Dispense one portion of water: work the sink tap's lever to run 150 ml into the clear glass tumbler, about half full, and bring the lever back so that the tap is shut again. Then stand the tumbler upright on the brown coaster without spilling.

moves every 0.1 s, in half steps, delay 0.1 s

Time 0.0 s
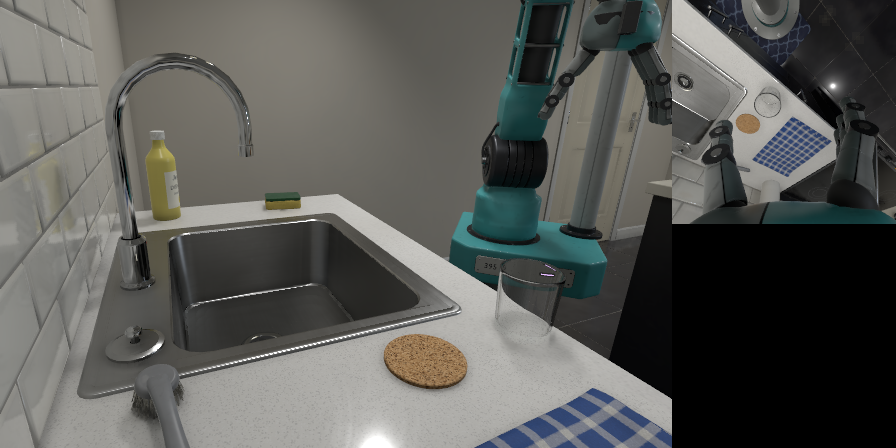C519 R584509383500600500592500461106t500436622i519562623m500562623r481562623

hold
R497506501
R494516499496500502500
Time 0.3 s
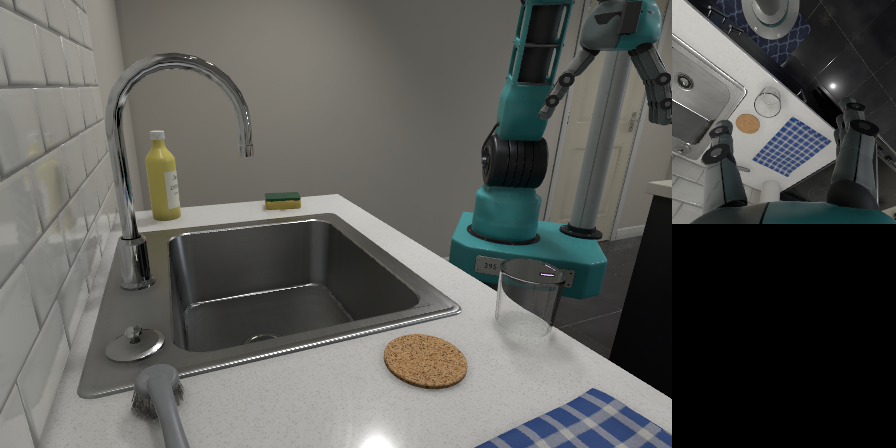C519 R583509383500600500592500461106t500436622i519562623m500562623r481562623

R487534499491498504500t500501500i500499500m500499500r500499500
R480556498488496504500t500500499i500500499m500500499r500500499
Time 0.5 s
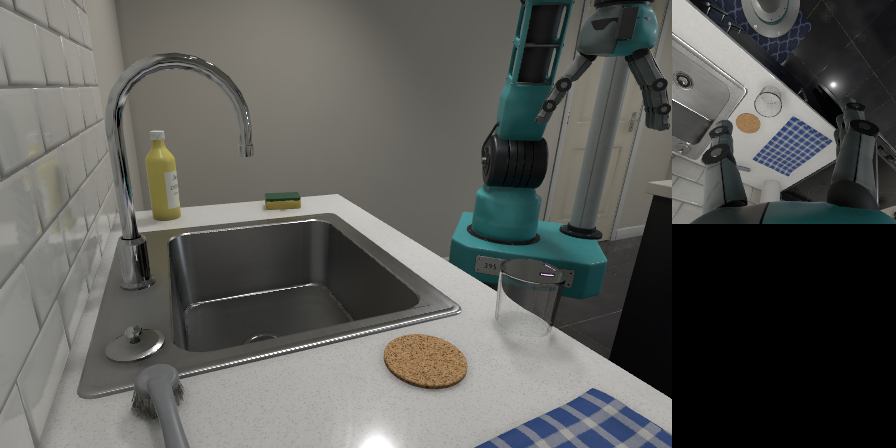C519 R583511382499600498592500462106t500436622i519562623m500562623r481562623

R472576497482496506500t500502500i500499500m500499500r500499500
R465592495479496508500t500506502i500497501m500497501r500497501
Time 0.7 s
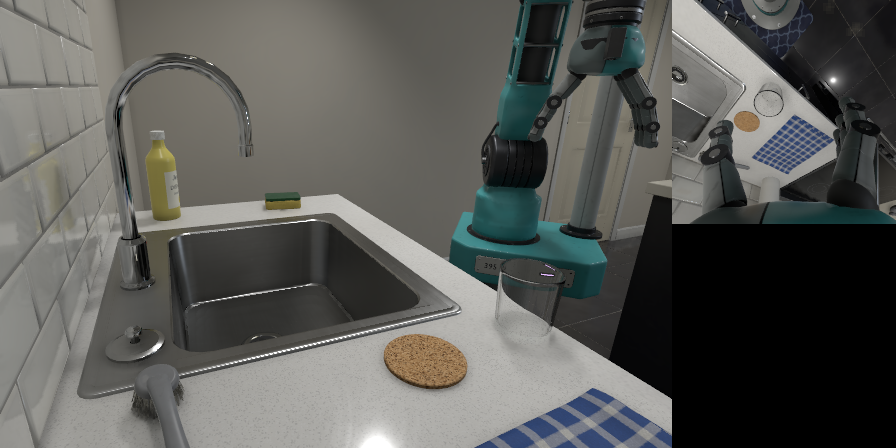C519 R580518382498600493593500463106t500437622i519562623m500562623r481562623

R463596496478494510500t500502501i500499501m500499501r500499501
R463600496478494510500t500499500i500499500m500499500r500499500
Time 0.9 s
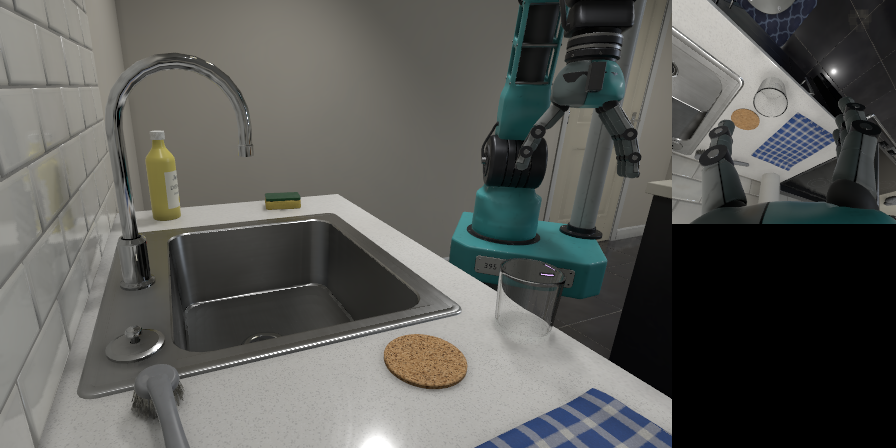C519 R575531381494598483594500465106t500440623i519560624m500560624r481560624

R465592495479494508500t500499500
R470582496480496506500t500505502i500498501m500498501r500498501
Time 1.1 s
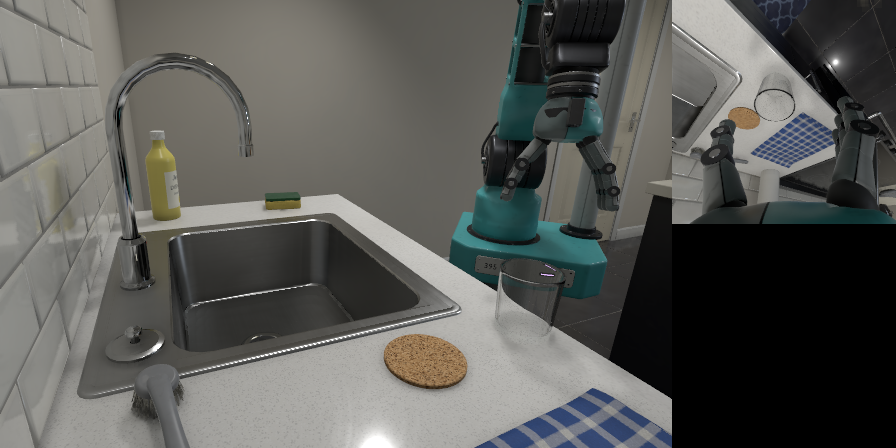C519 R572541380492597476594500467106t500438622i519560624m500560624r481560624

R476562497485496505500t500501500i500501500m500501500r500501500
R487538499491498504500t500505502i500498501m500498501r500498501
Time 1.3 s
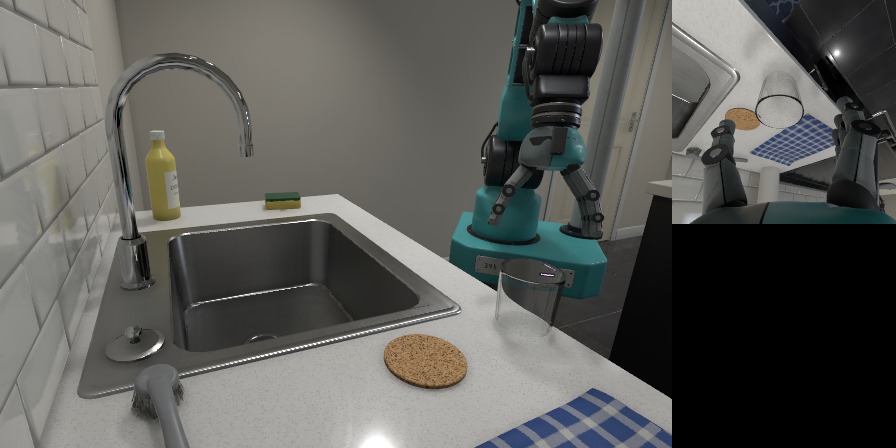C519 R569547380491595471595500468105t500440623i519560624m500560624r481560624

R492520498t500508502i500495501m500495501r500495501
R497508501497500501500t500512503i500493502m500493502r500493502
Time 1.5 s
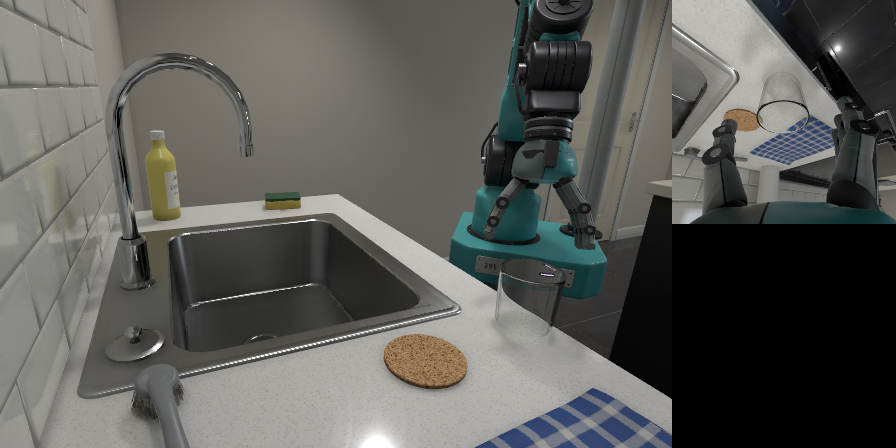C519 R568550380490594468595500468100t500443624i519558624m500558624r481558624

hold
R500500500t500493497i500504498m500504498r500504498
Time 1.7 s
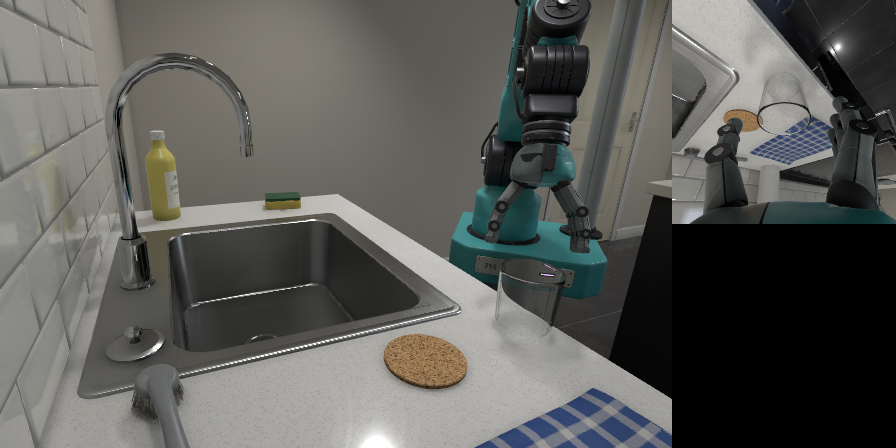C519 R568550380490594467595500469090t500450626i519554625m500554625r481554625

hold
Ri500505498m500505498r500505498
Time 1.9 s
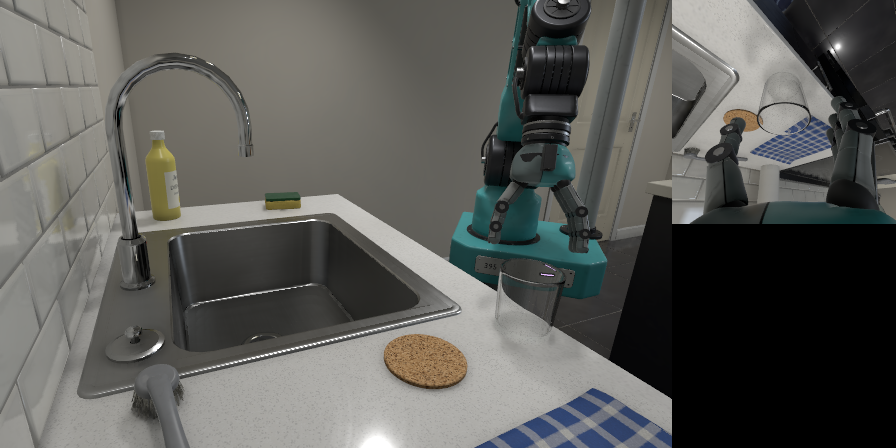C519 R568550380490594468595500469098t500445624i519557624m500557624r481557624

R500502500
R499508495t500498499i500500499m500500499r500500499
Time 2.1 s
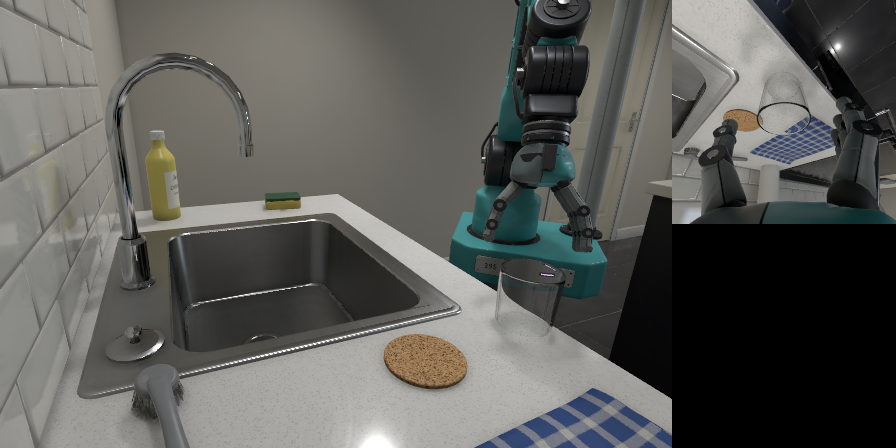C519 R568550380490594468595500469103t500441623i519559623m500559623r481559623

R496516488t500501499i500498500m500498500r500498500
R494528480t500503500i500499500m500499500r500499500
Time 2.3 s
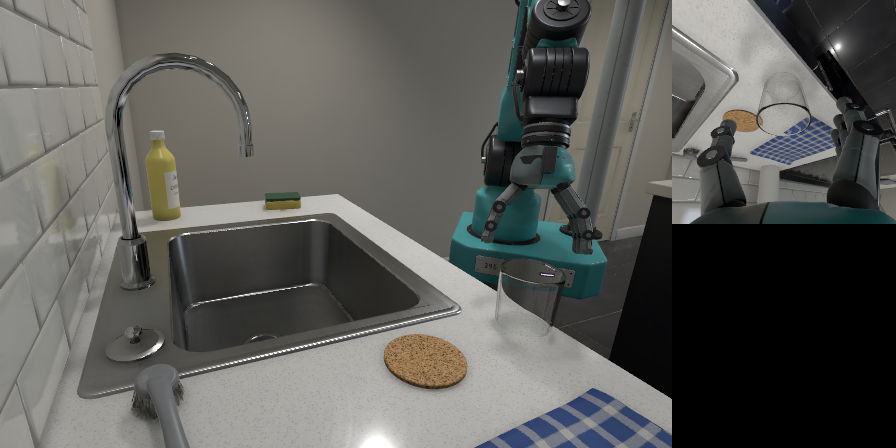C519 R568552379490594468595500469103t500441622i519559623m500559623r481559623

R491538476t500508501i500497501m500497501r500497501
R489546472t500502500i500497500m500497500r500497500
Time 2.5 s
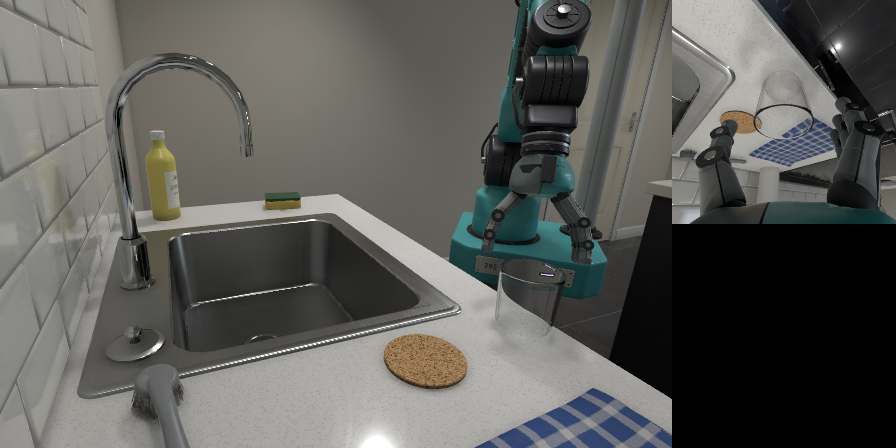C519 R567556376490594468595500469099t500443622i519557623m500557623r481557623

R489542472t500502501
R492532479t500507502i500496501m500496501r500496501
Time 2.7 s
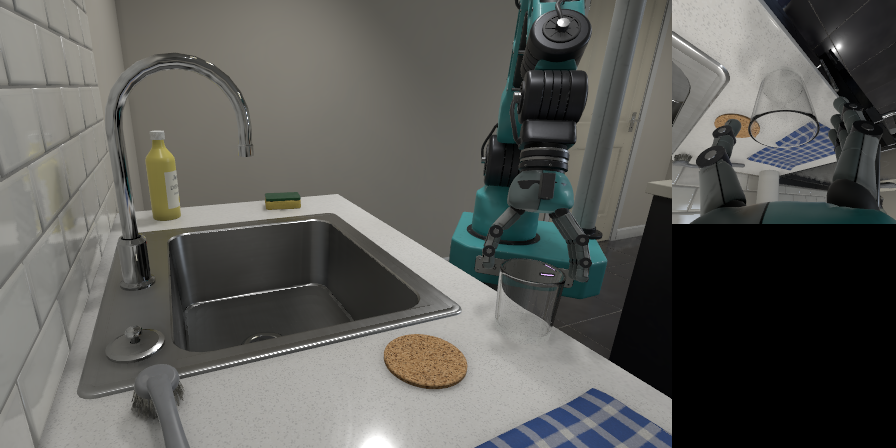C519 R565561373490594468595500469095t500445623i519555623m500555623r481555623

R496518488t500499500i500501500m500501500r500501500
R499510495t500503500i500498500m500498500r500498500
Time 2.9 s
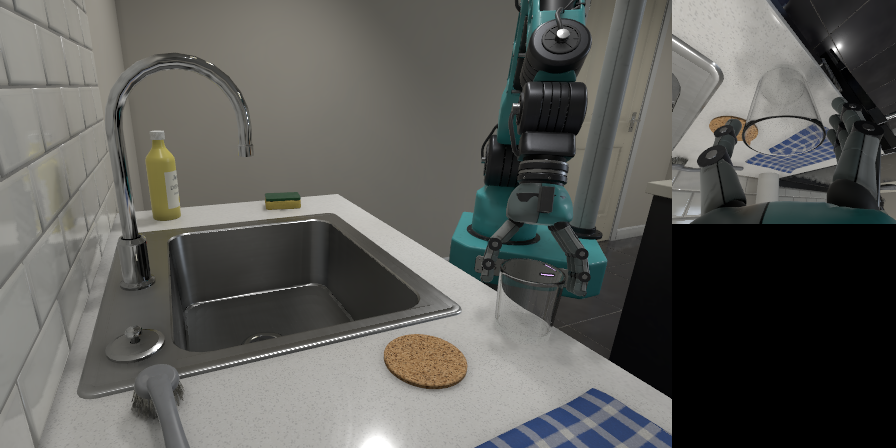C519 R565563372490594468595500469092t500447623i519554624m500554624r481554624

Rt500497498i500500499m500500499r500500499
R500500500t500501500i500499500m500499500r500499500
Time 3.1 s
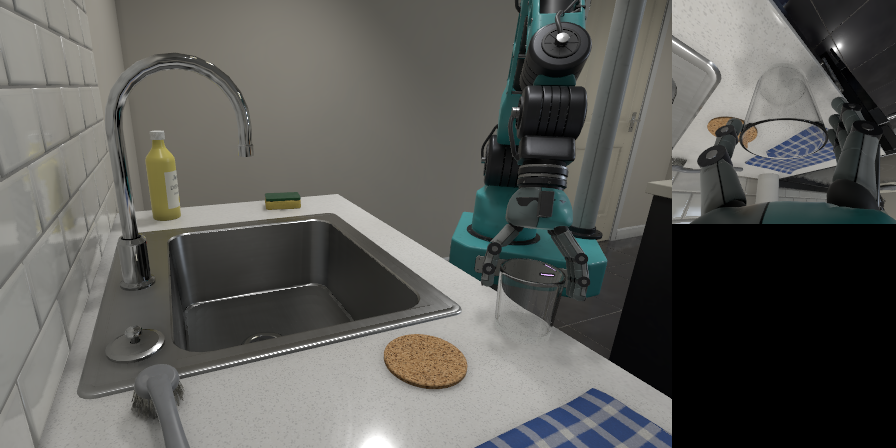C519 R565563371490594468595500469092t500447623i519554624m500554624r481554624

Rt500507501i500497501m500497501r500497501
Rt500501499i500498500m500498500r500498500
Rt500503499i500494500m500494500r500494500
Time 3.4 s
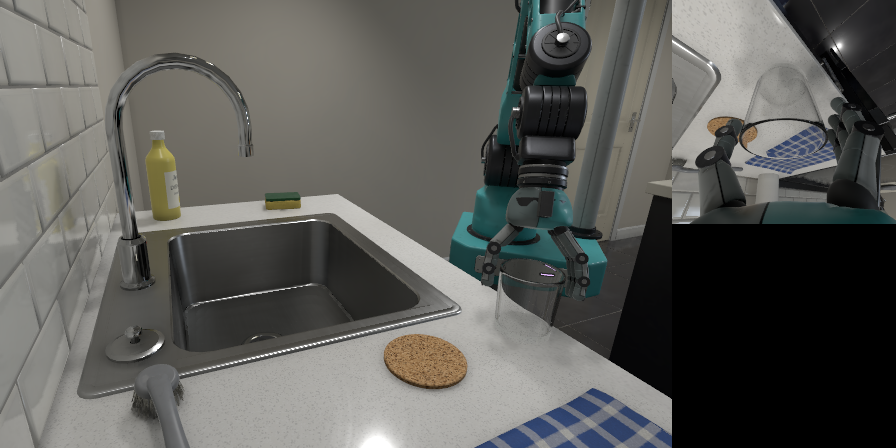C519 R565563371490594468595500469090t500448623i519553624m500553624r481553624

Rt500505498i500492499m500492499r500492499
Rt500508499i500490499m500490499r500490499
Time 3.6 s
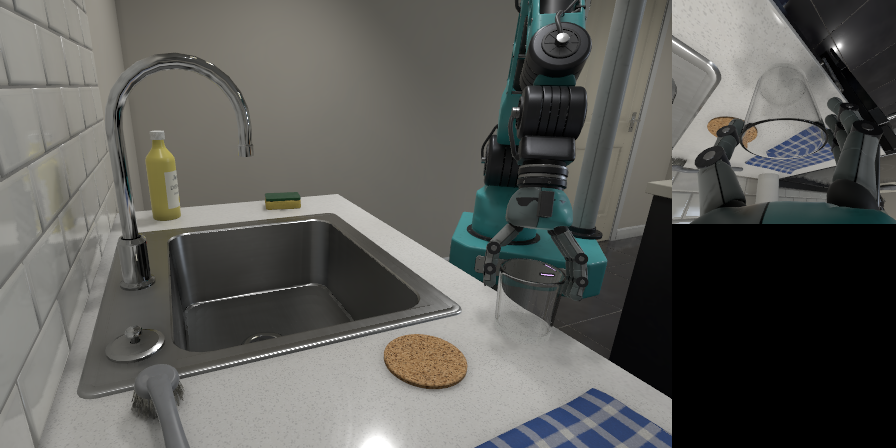C519 R565563371490594468595500469082t500451622i519547624m500548624r481548624

Rt500508500i500490500m500490500r500490500
Rt500503500i500489500m500489500r500489500
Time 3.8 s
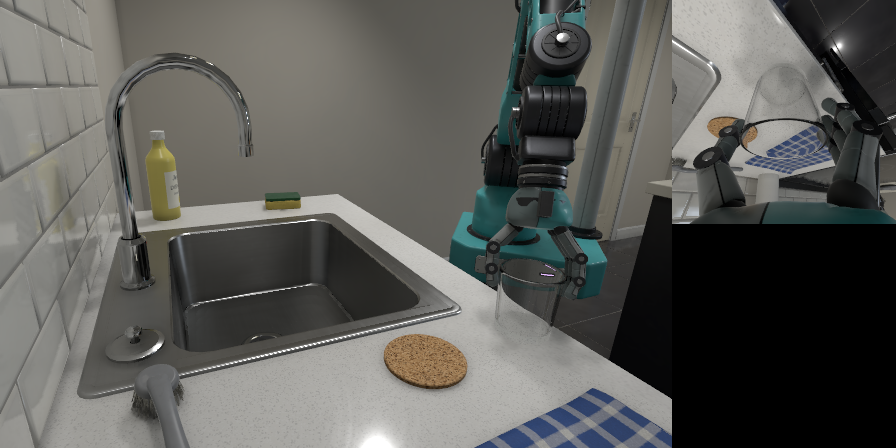C519 R565563371490594468595500469075t500454622i519541623m500544623r481541623

Rt500497500i500499500m500498500r500499500
Rt500505501i500499500m500496500r500499500
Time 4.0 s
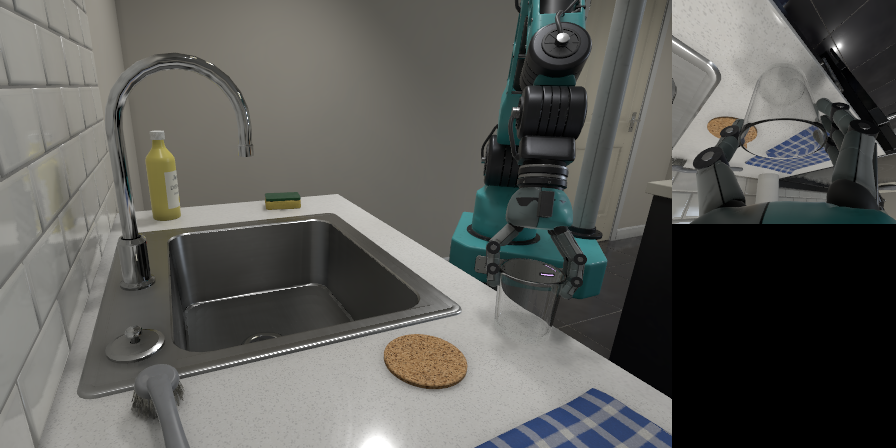C519 R565563371490594468595500469075t500452622i519538623m500542623r481538623

Rt500514501i500498500m500495500r500498500
R500498500t500518500i500494500m500493500r500493500
R500488500t500517500i500489500m500489500r500489500
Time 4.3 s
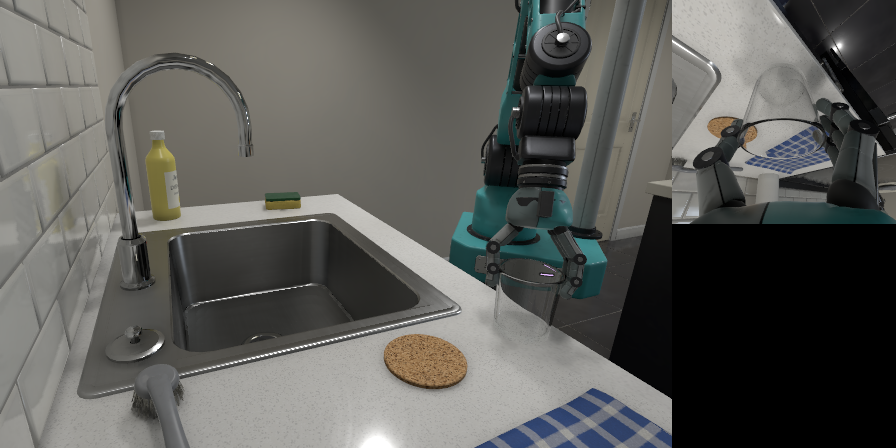C519 R565563371490594468595500469074t500453622i519539623m500542623r481539623

R497474501t500518499i500489499m500487500r500488499
R488454504499502502500
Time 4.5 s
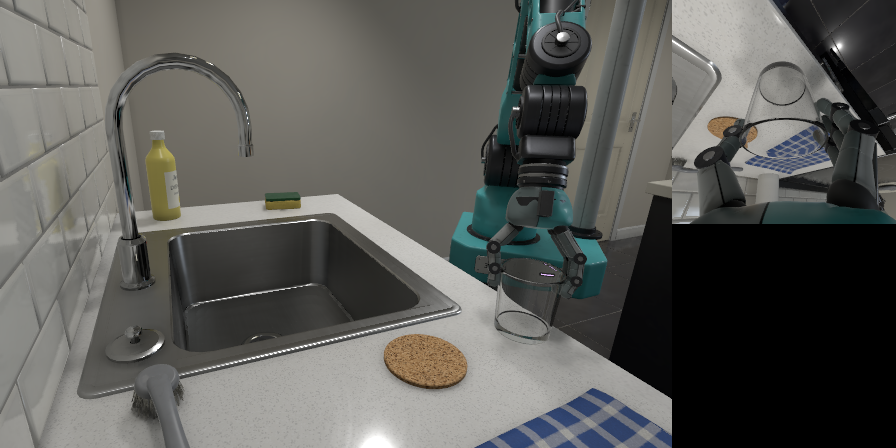C519 R565563371490594468595500469073t500455622i519539623m500543623r481539623

R473444510500508500500r500489499
R442454519500516500500
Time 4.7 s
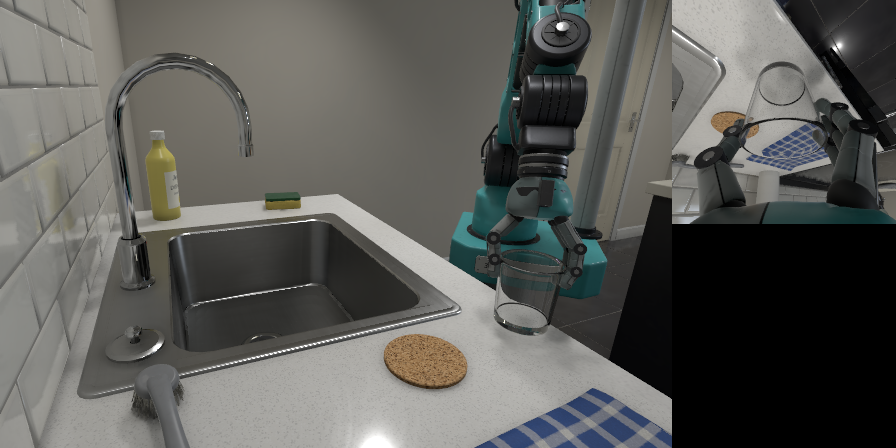C519 R563557372489594467595500467073t500455622i519538623m500542623r481538623

R415478528500520500500
R402492534500524500500
